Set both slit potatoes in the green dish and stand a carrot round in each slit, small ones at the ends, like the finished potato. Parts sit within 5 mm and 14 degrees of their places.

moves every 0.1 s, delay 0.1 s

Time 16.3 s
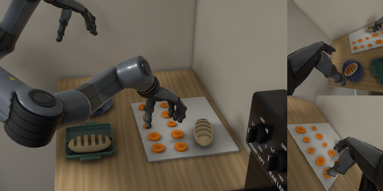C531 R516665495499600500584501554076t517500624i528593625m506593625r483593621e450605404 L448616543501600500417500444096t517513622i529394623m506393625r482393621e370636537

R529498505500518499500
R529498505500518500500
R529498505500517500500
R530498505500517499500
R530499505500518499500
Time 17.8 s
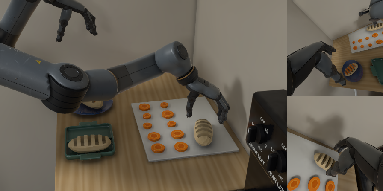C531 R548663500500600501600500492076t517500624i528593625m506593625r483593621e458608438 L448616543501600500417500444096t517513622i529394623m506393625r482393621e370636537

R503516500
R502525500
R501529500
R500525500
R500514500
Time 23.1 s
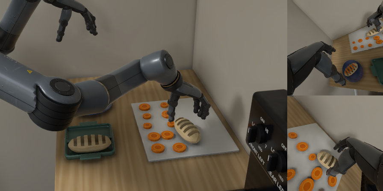C531 R534666503500600500591500541076t516500624i528592625m506593625r483593621e456608421 L448616543501600500417500444096t517513622i529394623m506393625r482393621e370636537

R505496499
R502498500
hold
hold
R500505500
R501511500
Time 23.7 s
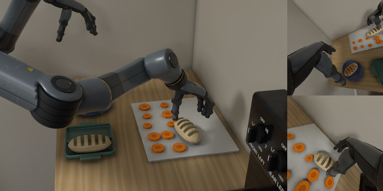C531 R536664503500600500591500541076t516500624i528592625m506593625r483593621e456607422 L448616543501600500417500444096t517513622i529394623m506393625r482393621e370636537

R501516500
R500518500
R499518500
R500517500
R500514500
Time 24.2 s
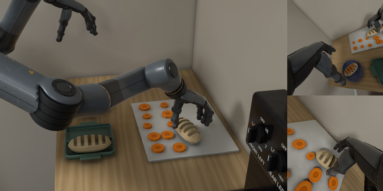C531 R536673503499600500591500541076t516500624i528592625m506593625r483593621e455610424 L448616543500600500417500444096t517513622i529394623m506393625r482393621e370636537

R499512500
R500506500
hold
R500500500
hold
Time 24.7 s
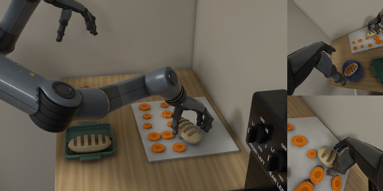C531 R536678503500600500591500541076t516500624i528592625m506593625r483593621e454612426 L448616543500600500417500444096t517513622i529394623m506393625r482393621e370636537

Rt500501500i500497500m500497500r500497500
Rt500507500i499492500m500492500r501492500
Rt500511500i499488500m500488500r501488500
Rt500510500i499488500m500488500r501488500
Rt500510500i499494500m500489500r501494500
Rt500496500i500499500m500495500r500495500
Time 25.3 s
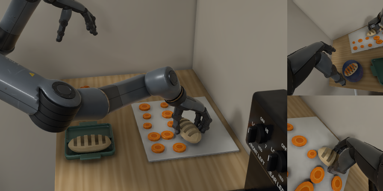C531 R536678503500600500591500541054t516510624i527580625m506580625r485579621e454612426 L448616543500600500417500444096t517513622i529394623m506393625r482393621e370636537

Rt501502500i500498500m500500499r500496500
Rt501510499i500495499m500499499
Rt501517498i499492499m500498499
Rm500497499r500497499
Rt500517498i499489499m500494499
hold
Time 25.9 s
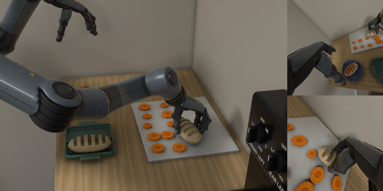C531 R536678503500600500591500541052t517511623i526579625m506580624r485576621e454612426 L448616543500600500417500444096t517513622i529394623m506393625r482393621e370636537

hold
R497491500
R493483501500498500500
R482475501500492500500e502488479
R470473501500487500500e500485470
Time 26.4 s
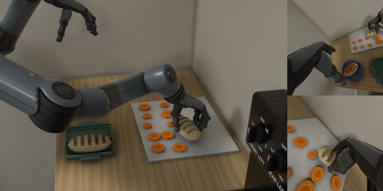C531 R535674503500600500591500542052t516510623i526578625m506579624r485576621e455612424 L448616543500600500417500444096t517513622i529394623m506393625r482393621e370636537

R463479501500484500500e497487470
R461487501500482500500e495489473
R461493502500481500500e495490476
R462496502500481501500
R462498502500481501500
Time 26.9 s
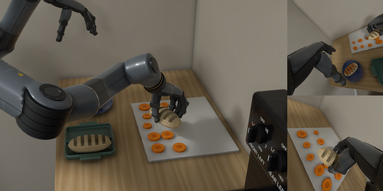C531 R516665503501600500574499567052t516510623i526578625m506579624r485576621e453605409 L448616543500600500417500444096t517513622i529394623m506393625r482393621e370636537

R463498502500481500500
R463499502500481500500
R463499502500481501500
R462500502500481501500
R463501502500481501500
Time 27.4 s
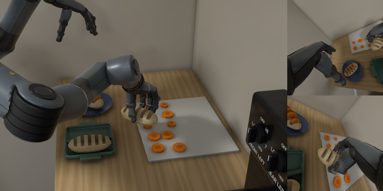C531 R496665504500600500546500589052t516510623i526578625m506579624r485576621e451600401 L448616543500600500417500444096t517513622i529394623m506393625r482393621e370636537

R463501501500481500500
R462501502501481500500
R461502502500481501500
R462503502500482501500
R462504502500482500500
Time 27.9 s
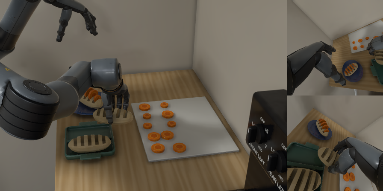C531 R475666505500600500512500599052t516510623i526578625m506579624r485576621e450596397 L448616543500600500417500444096t517513622i529394623m506393625r482393621e370636537

R463506501500483500500
R471506501500487500500
R479505501500491501500
R489502501
hold
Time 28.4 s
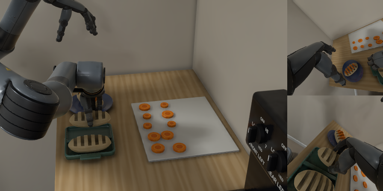C531 R459669506501600501486499599052t516510623i526578625m506579624r485576621e450597397 L448616543500600500417500444096t517513622i529394623m506393625r482393621e370636537

hold
R500500500
hold
R499504500
R499509500500499500500
R499514499
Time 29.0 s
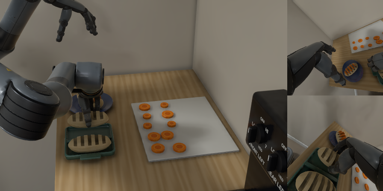C531 R458670506500600501484499599052t516510623i526578625m506579624r485576621e450597397 L448616543500600500417500444096t517513622i529394623m506393625r482393621e370636537

R500515500
R500513500
R499510500
R499507500
R500504500
